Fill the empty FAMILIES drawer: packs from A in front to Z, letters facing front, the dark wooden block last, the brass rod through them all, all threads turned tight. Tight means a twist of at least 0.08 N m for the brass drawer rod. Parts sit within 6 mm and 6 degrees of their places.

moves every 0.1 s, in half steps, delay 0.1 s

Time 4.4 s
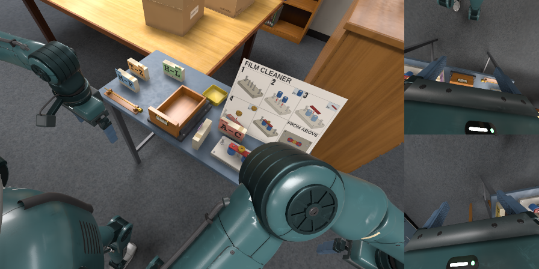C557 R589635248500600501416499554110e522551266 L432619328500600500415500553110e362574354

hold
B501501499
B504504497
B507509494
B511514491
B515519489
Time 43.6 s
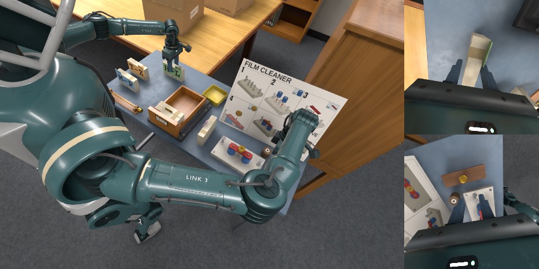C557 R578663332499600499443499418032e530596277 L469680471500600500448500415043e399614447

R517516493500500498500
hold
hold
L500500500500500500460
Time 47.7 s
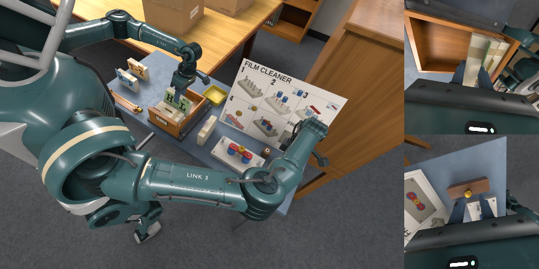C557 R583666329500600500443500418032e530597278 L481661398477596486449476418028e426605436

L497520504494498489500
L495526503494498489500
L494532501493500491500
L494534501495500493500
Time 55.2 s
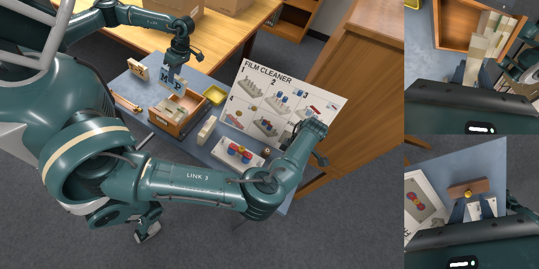C557 R583666329500600500443500418032e530597278 L478646411479597487448478417028e419598442

L531548484498500502500
L511546496
L502528500
hold
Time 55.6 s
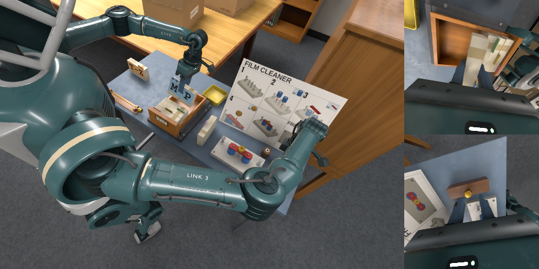C557 R583666329500600500443500418032e530597278 L486655406476596486449475417028e427602436

hold
hold
L496508497
L493518491500498502500
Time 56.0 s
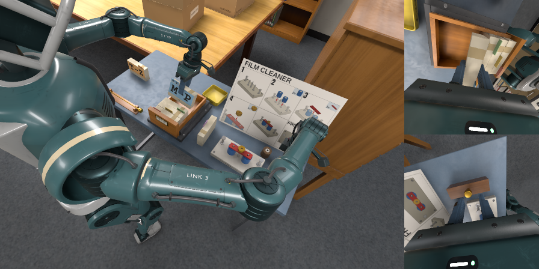C557 R583666329500600500443500418032e530597278 L486656406477596486449476417028e427603436

L494524489
L497520491
L501512492
L505506493
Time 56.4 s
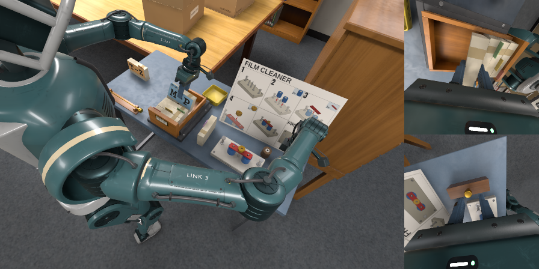C557 R583666329500600500443500418032e530597278 L485661404476596485450475417028e427605436

L505506497499500496500
L498512502495500491500
L495520503494500489500
L495526503493500491500e476510514
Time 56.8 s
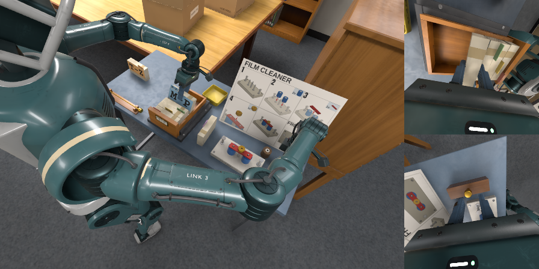C557 R583666329500600500443500418032e530597278 L485663404480597484449475418028e426606436

L494532501493500491500
L494534501495500493500
L494526499497500495500
L496516499
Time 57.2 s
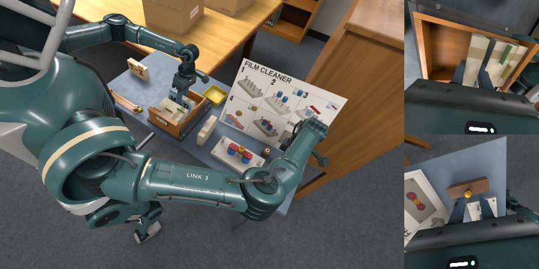C557 R583666329500600500443500418032e530597278 L484670404485597480447475419028e421610439

L498508498
L498506498
hold
hold
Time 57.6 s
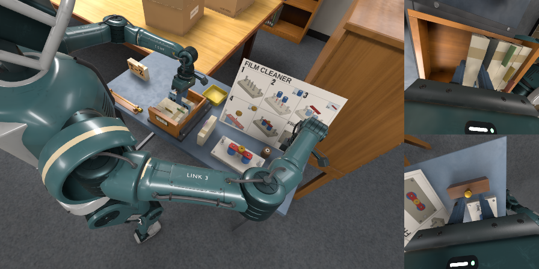C557 R583666329500600500443500418032e530597278 L483672404486597479447475419028e420611439

hold
L500500500500500500510
L500500500500500500505
hold
hold
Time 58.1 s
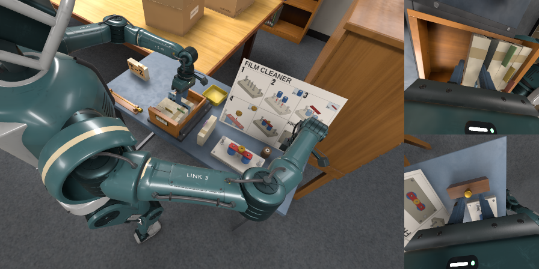C557 R583666329500600500443500418032e530597278 L483672404486597479447475419033e420611439

L500490500
L500472500
L500446498500504500515
L505424493500510498500
L515430480501526496500
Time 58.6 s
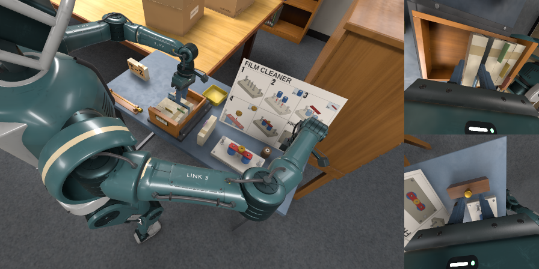C557 R583666329500600500443500418032e530597278 L483667404486597479446475419033e420608439

L526462462501546492500
L534488451504560488500
L536500449504564488500
L536500451502564488500
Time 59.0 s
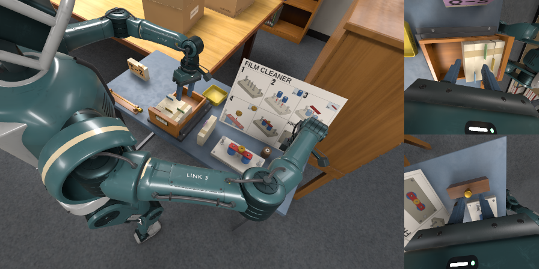C557 R583666329500600500443500418032e530597278 L488657397486598485424480439048e427603435

L538500451502564488500
L538500449502564488500
L538502447504564488500
L538502447504564486500
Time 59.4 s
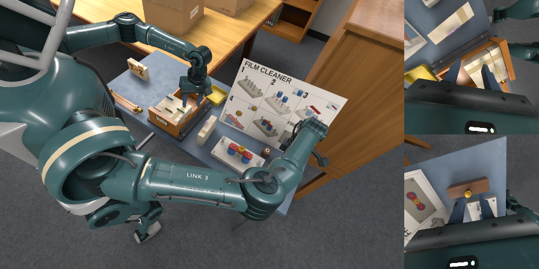C557 R583666329500600500443500418032e530597278 L496657386489599493403488481048e437602427

L538500447502564486500
L538506449502562488500
L538516451502562488500
L528526460502548490500
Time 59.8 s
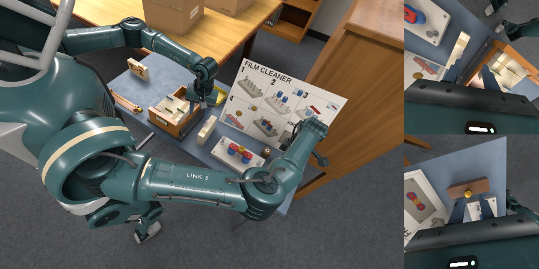C557 R583666329500600500443500418032e530597278 L504658375496600499404496527048e444601417

L515534480501524494500
L505532493500508498500
hold
hold
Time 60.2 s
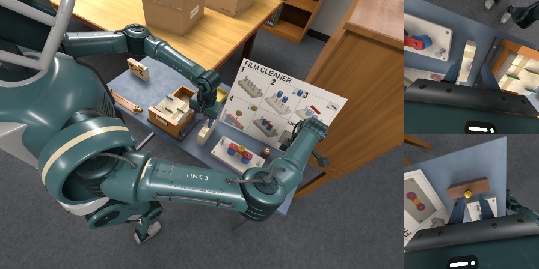C557 R583666329500600500443500418032e530597278 L508664369500600500412500548048e447604412

hold
L512502514500500500494
L526508528
L528522529
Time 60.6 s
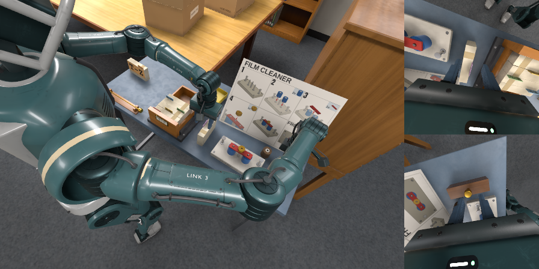C557 R583666329500600500443500418032e530597278 L509664370500600500413500548045e447604412

L521538521500502500500
L512550512
L505552505
L502548500
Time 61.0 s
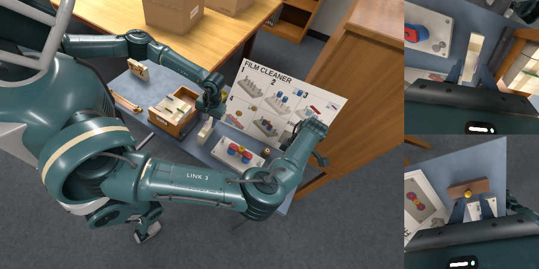C557 R583666329500600500443500418032e530597278 L514672375499600500413499549042e448607409

L500540498
L500524498
hold
hold
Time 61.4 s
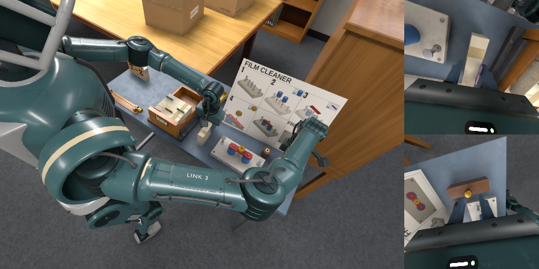C557 R583666329500600500443500418032e530597278 L514680375500600500413500549042e448611407

L500500502498500500460
L500500502500500500460
L500500500500500500463
hold
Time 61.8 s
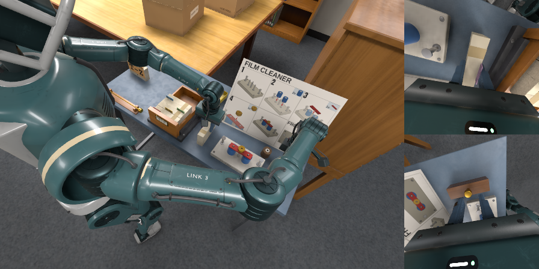C557 R583666329500600500443500418032e530597278 L514680375500600500413500549028e448611407

hold
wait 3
L500478500
L500452500
L500420500
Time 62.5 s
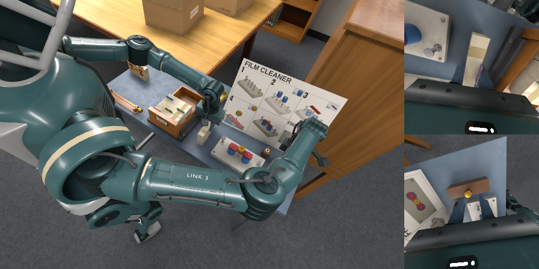C557 R583666329500600500443500418032e530597278 L514677375500600500413500549028e448611408

L498398502500498500500
L493388509500490502500
L487394518501480504500
L476418535503460509500
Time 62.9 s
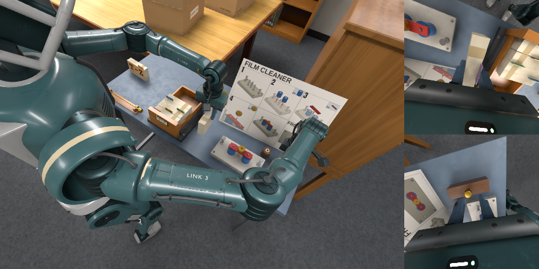C557 R583666329500600500443500418032e530597278 L513656376499600500411500545028e447600411

L466444549502442512500
L461472559502434514500
L460488561502432514500
L461496559504432515500
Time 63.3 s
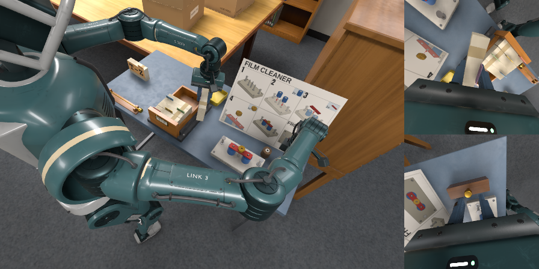C557 R583666329500600500443500418032e530597278 L506646387491600499401491504028e444594418

L461498557504432515500
L461500557502432514500
L461500557502432514500
L463500557504432515500
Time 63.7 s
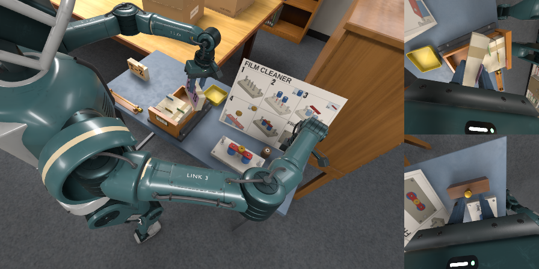C557 R583666329500600500443500418032e530597278 L498646399482598494412481455028e438594426

L464504553504436515500
L469524546502444512500
L474544537501454508500
L486550522501474504500
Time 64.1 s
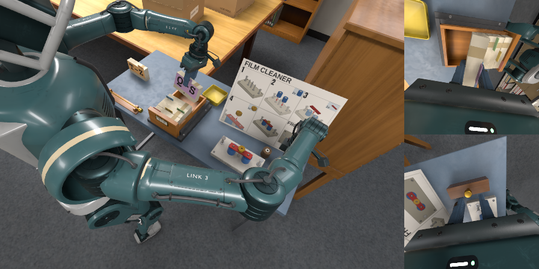C557 R583666329500600500443500418032e530597278 L490649410477596487442475422028e431596433

L495544507502490502500
L500526500
hold
hold
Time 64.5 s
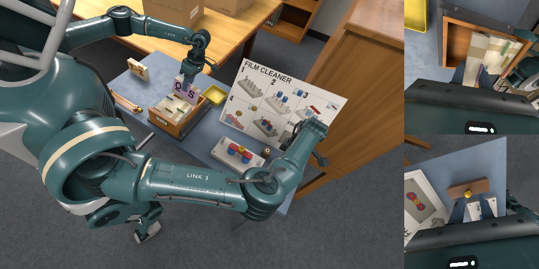C557 R583666329500600500443500418032e530597278 L489657412477596486449475417028e429601435

hold
L498506498
L497514495
L495520493
L497518491
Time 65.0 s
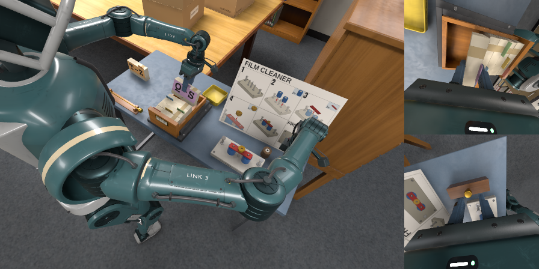C557 R583666329500600500443500418032e530597278 L489658411477596486449475417028e428601435

L501512492
L505506493
L505506497497500495500
L498512500495500491500
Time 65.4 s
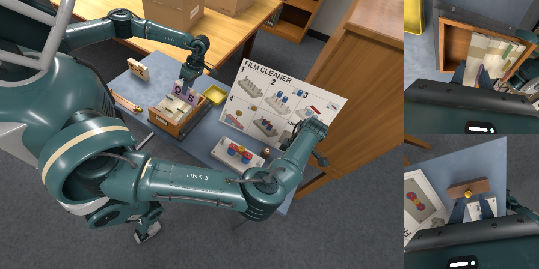C557 R583666329500600500443500418032e530597278 L489661410477596486449475417028e429603434

L496520501494500489500
L495526503493500491500
L495532503493500491500
L494534501495500493500
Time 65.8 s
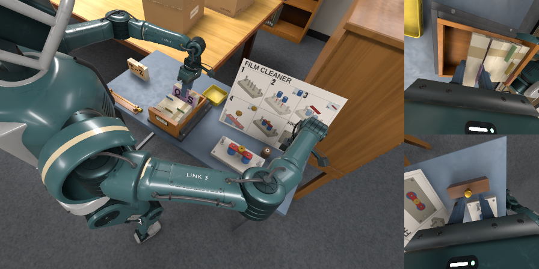C557 R583666329500600500443500418032e530597278 L488666410483597482448475418028e425606437

L494528499497500495500
L496516497
L498508498
L498506498
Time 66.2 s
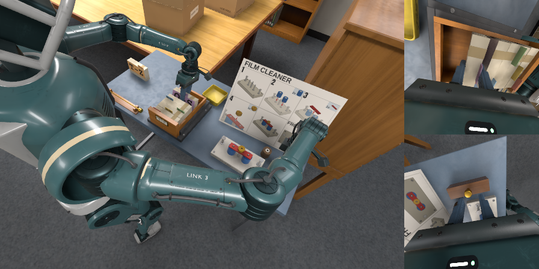C557 R583666329500600500443500418032e530597278 L487671410487597479447475419028e422609438

hold
L500500500
hold
hold
L500500500500500500510
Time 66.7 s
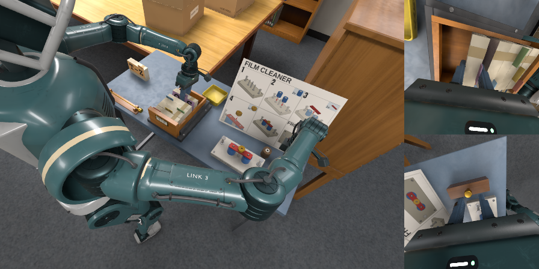C557 R583666329500600500443500418032e530597278 L487672410487597479447475419028e422610438

L500500500500500500505
hold
hold
L500488500
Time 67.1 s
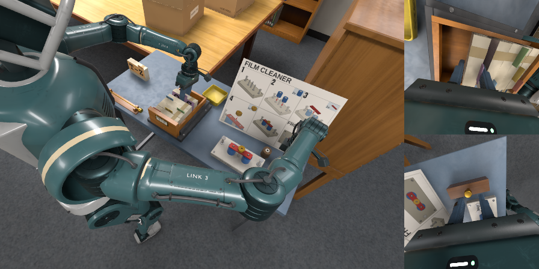C557 R583666329500600500443500418032e530597278 L487672410487597479447475419033e422610438

L500470500
L495446505500500500515
L486424512
L467432529502500498500
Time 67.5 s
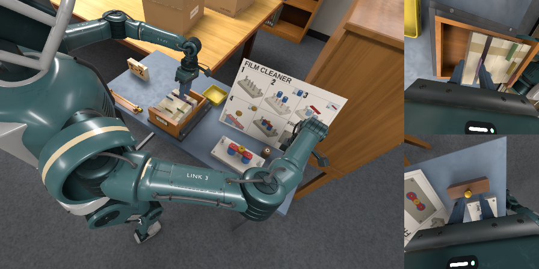C557 R583666329500600500443500418032e530597278 L486664410487597479447475419037e421607439

L443470552505502497500
L425500569507502495500
L418510574507502495500
L418510572507502495500
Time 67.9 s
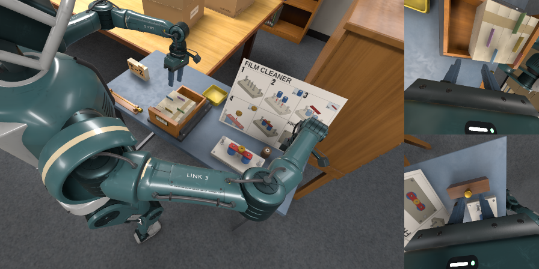C557 R583666329500600500443500418032e530597278 L474658422490598483445481419048e409602446

L420510571509502497500
L420510573509502497500
L420510573507502497500
L420510573507502495500
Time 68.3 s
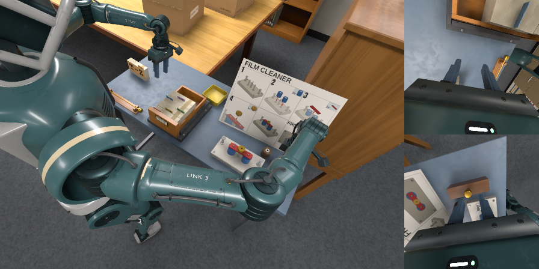C557 R583666329500600500443500418032e530597278 L457660437493599489443487419048e389602452

L420508573507502495500
L420508573507502495500
L420510573507502495500
L422510573509502495500
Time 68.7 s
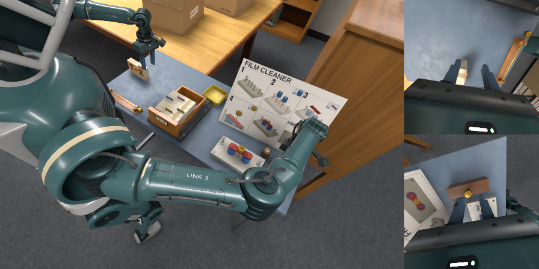C557 R583666329500600500443500418032e530597278 L439662453497600494442493419048e369601452

L424508571509502495500
L432506560507500497500
L449506545504500499500
L472504526
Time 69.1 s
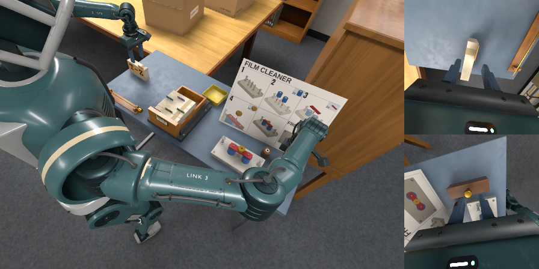C557 R583666329500600500443500418032e530597278 L424664467500600499441499419048e354599448

L488502512502500500500
hold
hold
hold
L502518500500500500494
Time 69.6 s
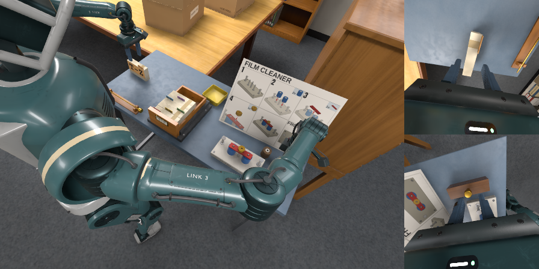C557 R583666329500600500443500418032e530597278 L422664469500600500441500419048e351599447

L504538501
L504554501
L502556502
L500550502
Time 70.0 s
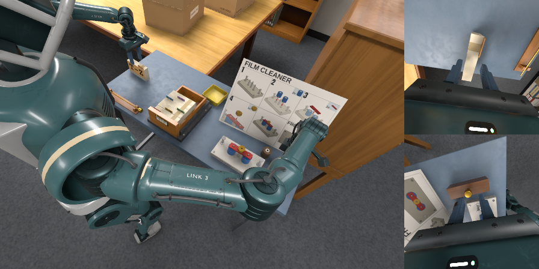C557 R583666329500600500443500418032e530597278 L422671469500600500441500420042e352601448

L500540500
L502524500
hold
hold
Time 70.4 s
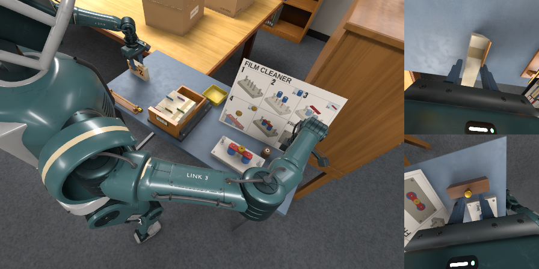C557 R583666329500600500443500418032e530597278 L422680469500600500441500420042e354603448

L500498500500500500460
L500498500500500500460
L500500500500500500461
hold
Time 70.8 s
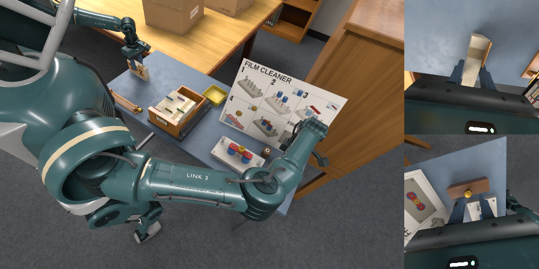C557 R583666329500600500443500418032e530597278 L422680469500600500441500420030e354603448

hold
hold
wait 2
L500480500
L500456500
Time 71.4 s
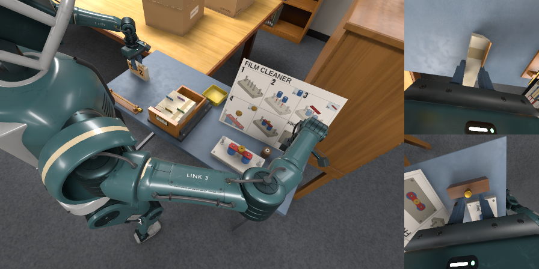C557 R583666329500600500443500418032e530597278 L422680469500600500441500420028e354603448

L500426500e486476498
L500408498e486472498
L511400492e500474502
L527410480497500504500
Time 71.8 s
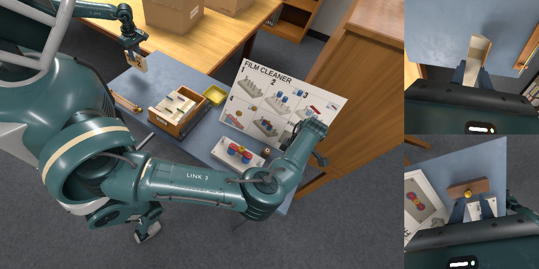C557 R583666329500600500443500418032e530597278 L422663469500600500441500419028e351599448

L552438461497498506500
L575468447495498507500
L584484440495498509500
L586488438495498509500
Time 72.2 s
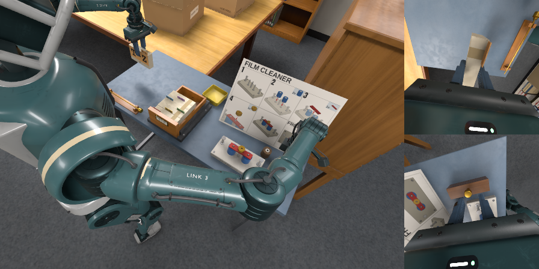C557 R583666329500600500443500418032e530597278 L435652460496600497442495419028e360597451

L585490436495498507500
L584490438495498507500e599498503
L584490438495498507500e600494497
L584490438495498507500
